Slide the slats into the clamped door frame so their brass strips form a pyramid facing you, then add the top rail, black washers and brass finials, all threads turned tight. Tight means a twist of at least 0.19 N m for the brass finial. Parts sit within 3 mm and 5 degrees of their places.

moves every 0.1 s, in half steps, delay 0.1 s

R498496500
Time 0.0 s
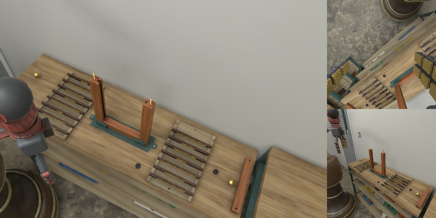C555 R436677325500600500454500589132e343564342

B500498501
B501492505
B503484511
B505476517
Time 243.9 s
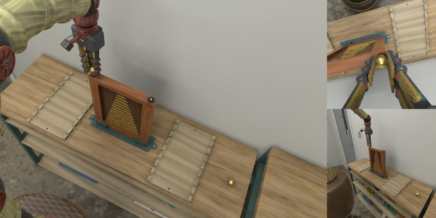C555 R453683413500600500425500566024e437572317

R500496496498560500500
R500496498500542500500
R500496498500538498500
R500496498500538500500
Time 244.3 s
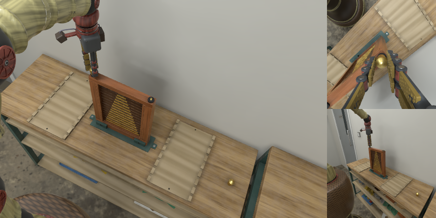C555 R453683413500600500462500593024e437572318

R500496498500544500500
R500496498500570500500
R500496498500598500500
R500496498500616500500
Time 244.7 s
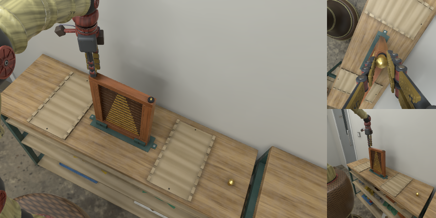C555 R453683413500600500499500600024e437572318

R500496498500618500500
R500496498500618500500
R500496498500618500510
R500496498500620500508
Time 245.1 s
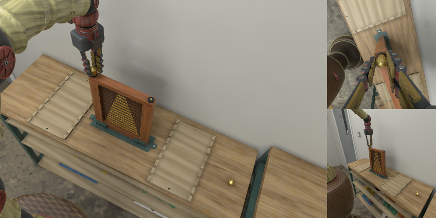C555 R453683413500600500579500561024e437572318

R500496498500604500500
R500496498500528500500
R500496498500442500500
R502496496500392500500
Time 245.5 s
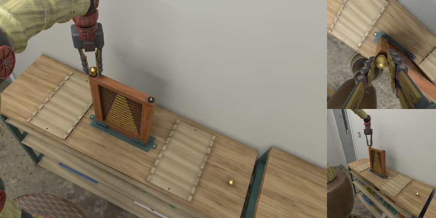C555 R453683413500600500595500532029e437572318

R502496496500380500500
R502496496500380500500
R502496496500382502500
R502496496500382502500
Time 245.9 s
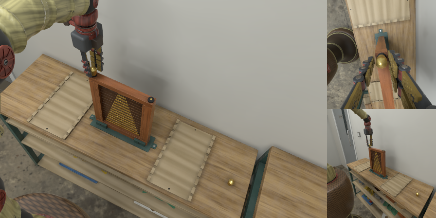C555 R453683413500600500541500591032e437572318

R502496496500382500500
R500498498502380500500
R500498498500382500500
R502496496500382500500
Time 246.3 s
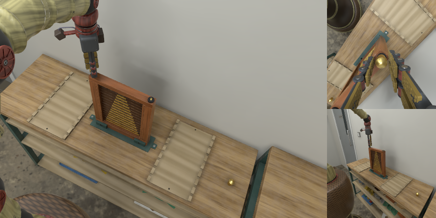C555 R453683413500600500460500592032e437572318

R502496496500382500500
R502496496500380502500
R500496496500380500500
R500496498500382500500
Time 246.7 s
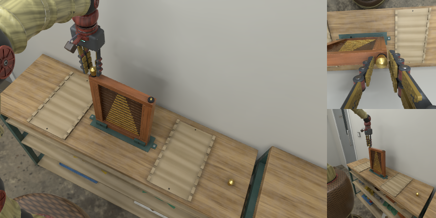C555 R453683413500600500405500532032e437572318

R500498498500382500500
R502498498500382500500
R502496496500382500500
R500496496500382500500
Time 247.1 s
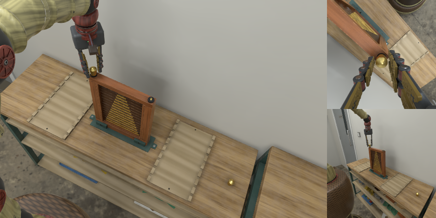C555 R453683413500600500418500443032e437572318

R500496496500380502500
R500496498500380502500
R502496498500382500482
R502498496502382500500
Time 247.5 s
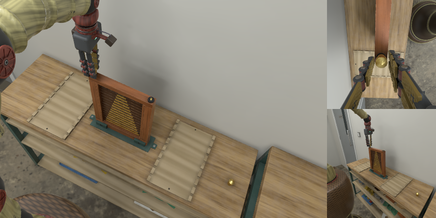C555 R453683413500600499477499403032e437572318

R500498496502390500500
R500496496500428500500
R500496496500470500500
hold
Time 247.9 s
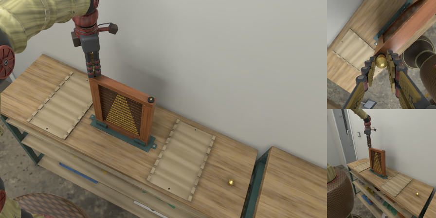C555 R453683413500600500539500408024e437572318

hold
hold
hold
R500496496500546500500
R500496496500592500500
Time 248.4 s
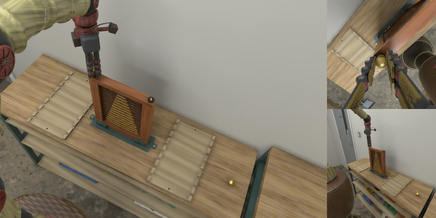C555 R453683413500600500538500407024e437572318

R500496496500616500500
R500496496500618500500
R500496496500620500500
R500496496500620500500
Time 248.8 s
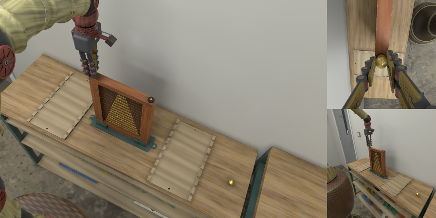C555 R453683413500600500460500409024e437572318

R500496496500618500500
R500496496500618500500
R500496496500618500500
R500496496500620500500
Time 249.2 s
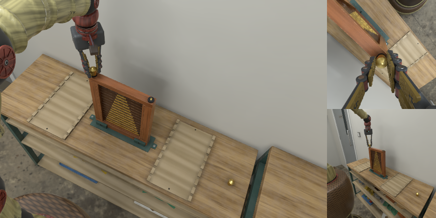C555 R453683413500600500405500468024e437572318

R500494496500620500500
R500494496500618500500
R500494498500618500500
R500494498500618500500
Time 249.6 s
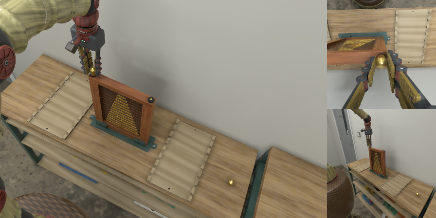C555 R453683413500600500413500549024e437572318

R500494498500620500500
R500494498500620500500
R500494498500618500500
R500494498500618500500
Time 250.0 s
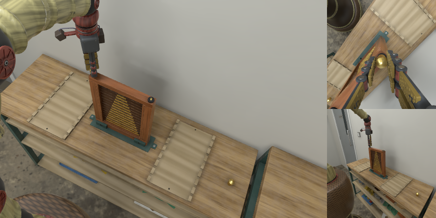C555 R453683413500600500478500598024e437572318

R500494498498618500500
R500494498498618500500
R500494498500618500500
R500494498500620500510
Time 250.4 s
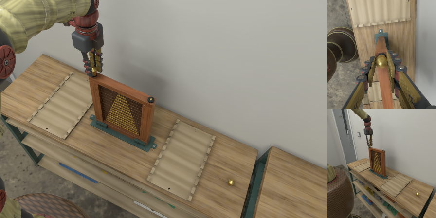C555 R453683413500600500557500582024e437572318

R500494498500620500508
R500494498500604500500
R500494498500526500500
R500494496500442500500
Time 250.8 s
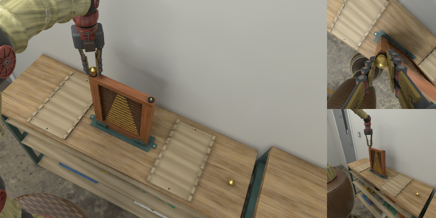C555 R453683413500600500598500522024e437572318

R502496496500392500500
R502498496500382500500
R502498496500380500500
R502498496500380502500
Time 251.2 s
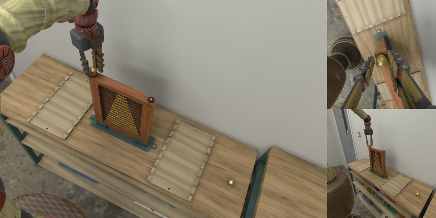C555 R453683413500600500559500581032e437572318

R502496496500382502500
R502496498500382502500
R500496498502382500500
R500498496502380500500
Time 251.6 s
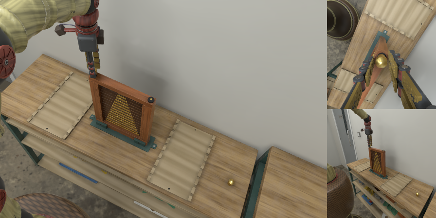C555 R453683413500600499480501598032e437572318

R500496496500380500500
R502496496500382500500
R502496498500382500500
R502498496500382500500
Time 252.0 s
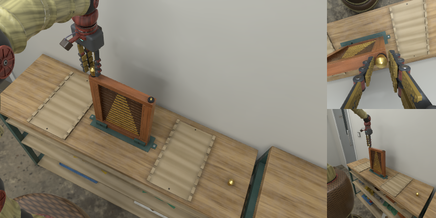C555 R453683413500600500414500551032e437572318

R500496496500382500500
R500496496500382500500
R500496498500380500500
R502498498500380500500
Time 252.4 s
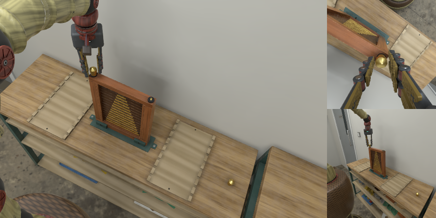C555 R453683413500600500404500471032e437572318

R502498498500382500500
R502496496500382500500
R500496496500382502500
R500496496500382502482
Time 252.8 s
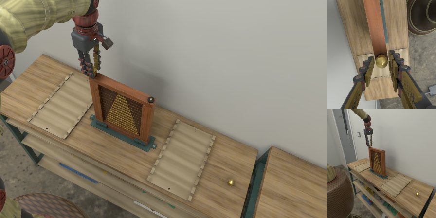C555 R453683413500600500458500409032e437572318

R502496498500382500500
R502496498502388500500
R500496496502426500500
hold
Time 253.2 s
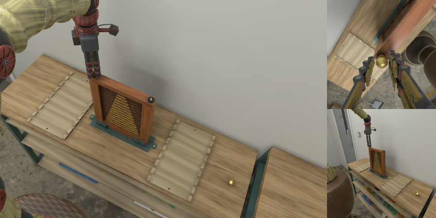C555 R453683413500600500534500406032e437572318

R500496496500496500500
hold
hold
hold
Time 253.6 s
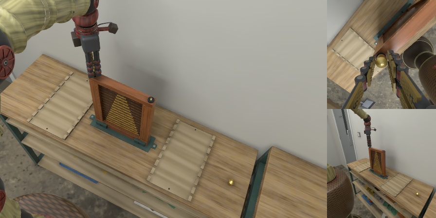C555 R453683413500600500539500408025e437572318

hold
hold
hold
R502498498
hold
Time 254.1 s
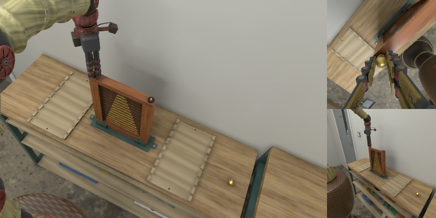C555 R453683413500600500539500408024e437572318

hold
R502498498500546500500
R502498498500592500500
R502498498500616500500
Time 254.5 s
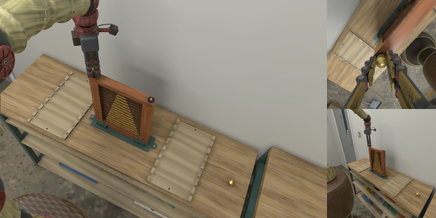C555 R453683413500600500520500402024e437572318

R502498498500618500500
R502498498500620500500
R500498498500620500500
R500498498500620500500
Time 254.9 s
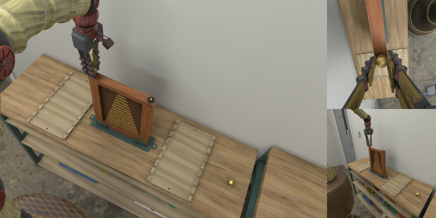C555 R453683413500600500442500418024e437572318

R500498498500620500500
R500498498500620500500
R500498498500620500500
R500498498500620500500
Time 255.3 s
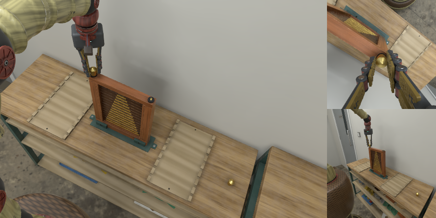C555 R453683413500600500401500488024e437572318

R500498498500620500500
R500498498500620500500
R500496498500616500500
R500496498500590500500
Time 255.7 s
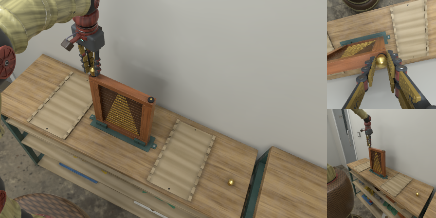C555 R453683413500600500424500565024e437572318

R500496498500562500500
R500496498500544498500
R500496496500492500500
hold
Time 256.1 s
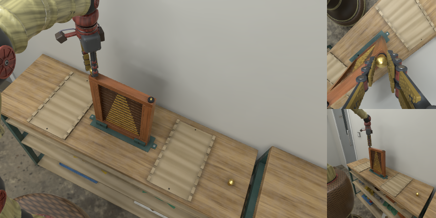C555 R453683413500600500456501590024e437572318

hold
hold
hold
R502496498500544500500
R502496498500590500500
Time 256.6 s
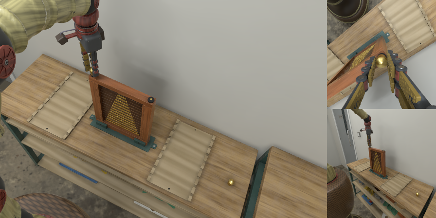C555 R453683413500600499447500585024e437572318

R502496496500616500500
R502498498500618500500
R502498498500616500500
R502498498500616498500
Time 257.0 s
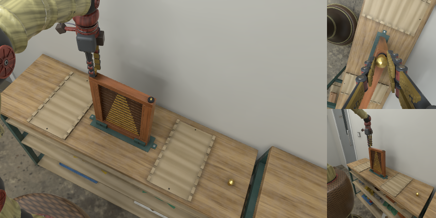C555 R453683413499600500512501599025e437572318

R502498498500618498500
R502498498500618498500
R502498496500618500500
R502498498500608500500
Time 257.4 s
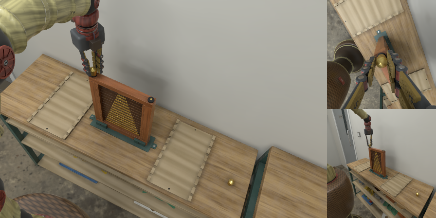C555 R453683413500600500580500560025e437572318

R502496496500572500500
hold
hold
hold
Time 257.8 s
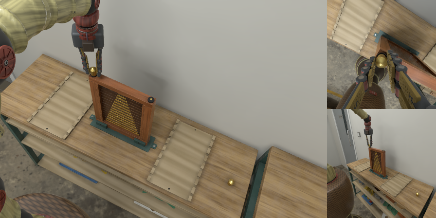C555 R453683413499600500599501512024e437572318

R502496498500516500500
R502496498500530500500
R502496498500526500500
hold
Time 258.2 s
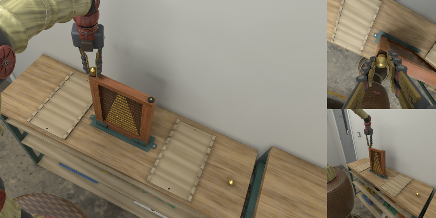C555 R453683413499600500600501503024e437572318

hold
R502498498500502498512
hold
hold
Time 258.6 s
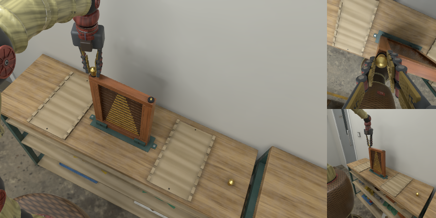C555 R453683413499600499600501498024e437572318

hold
hold
R500496496
R500492494
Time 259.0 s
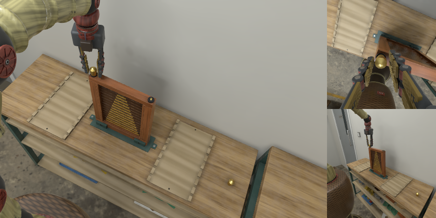C555 R454683413500600499600500498036e437572318

R500472494
R504448494
R519420489502496500500
R535408480502490502510
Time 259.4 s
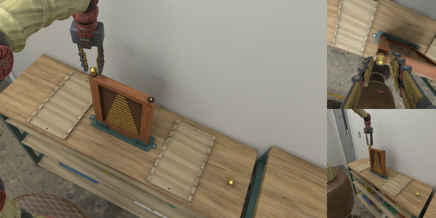C555 R454677413500600500600500498036e437570315

R551402472500486502500
R564406469500484500500
R574416466500482498500
R580428462500480500500
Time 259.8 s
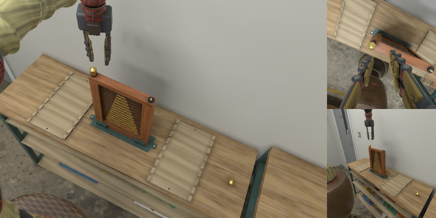C555 R463660409499600501600501506037e438567309

R590456458498480500500
R596488455498480498500
R594528455498478498500
R588552458500476498500
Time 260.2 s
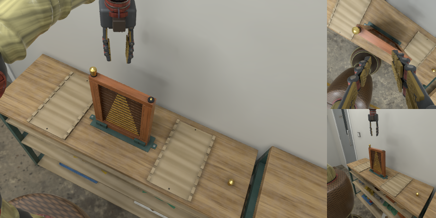C555 R480651401499600500598501520046e442565304

R584568460500478500500
R584570462500480498500
R582572460500482498500
R580572462500482498500
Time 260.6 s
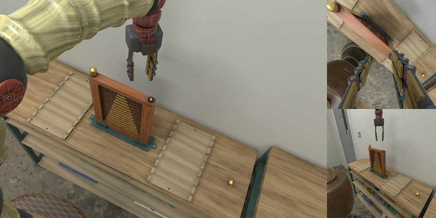C555 R498663393499600500594501535046e448567305

R580572462500484498500
R582574462500484498500
R582574462500482498500
R580572462500482498500
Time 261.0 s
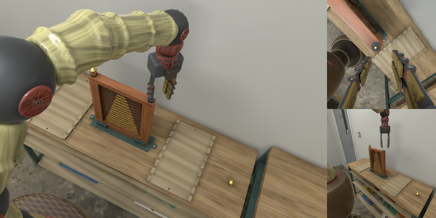C555 R514678386499600500589501546046e455571307

R580572462500482498500
R580572462500482498500
R580572462500482498500
R580572464500484496500
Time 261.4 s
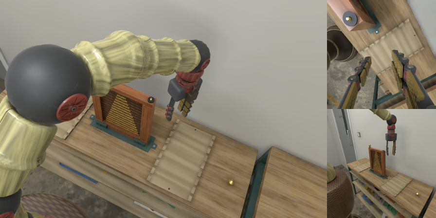C555 R533695377499600500581501559046e469578312

R578572464500484496500
R578572464502482498500
R578572464502482498500
R580572464500482498500
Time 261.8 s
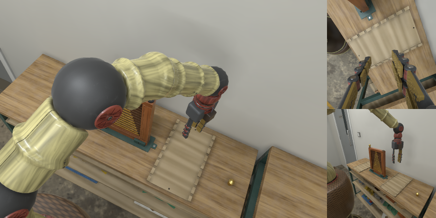C555 R547709371499600500574500567046e479584313

R578572464500482498500
R578572464500482498500
R578570464500482496500
R578570464500482496500
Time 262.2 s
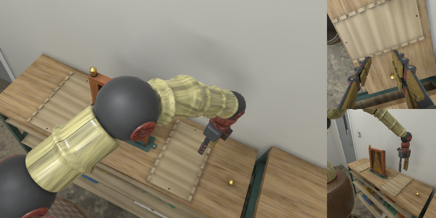C555 R564724363499600501565500576046e492595315

R578570464500482496500
R578572466500484498500
R578570466500484498500
R576572466500482498500
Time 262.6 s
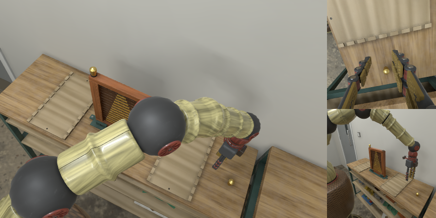C555 R580739356499600500555500583046e506608314

R574566466502482496500
R568562469502484496500
R553546477500488496500
R537532484500492498500
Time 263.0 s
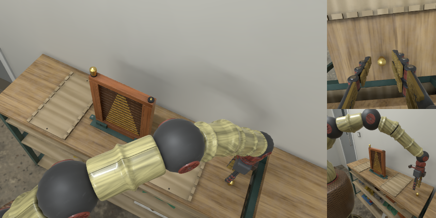C555 R596753349499600501545499589046e518623313

R518512493
R504502496500498498500
R498496500
hold
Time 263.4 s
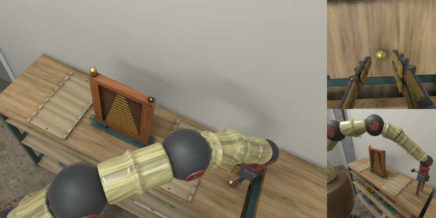C555 R601758347500600501541499591046e521629312

hold
hold
R496496500
R494496502
hold
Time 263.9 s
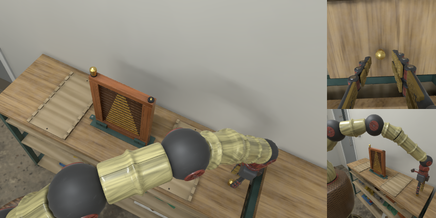C555 R601759347500600501541499591046e521629312

hold
hold
R496508498
R496522496
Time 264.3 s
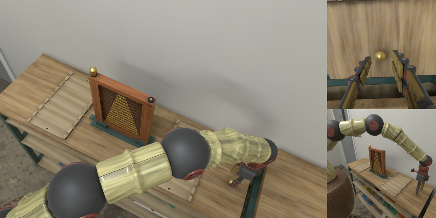C555 R601759347500600501541499591046e521629312

R494534494
R496536496
R494530498
R496520500500500500460
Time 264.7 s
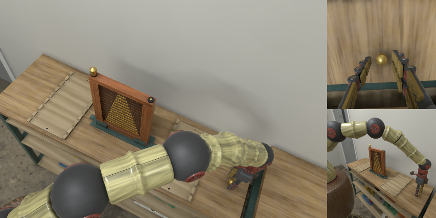C555 R600767347500600501541499591046e523634313

R498508500500500500460
R498502498500500500460
hold
R498496498500500498460
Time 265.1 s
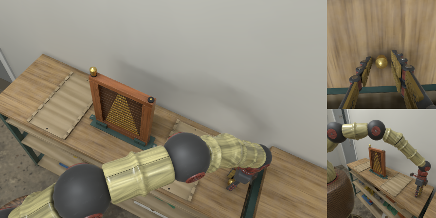C555 R600769347500600501541499591034e523635313

R496496500500500498465
hold
hold
hold
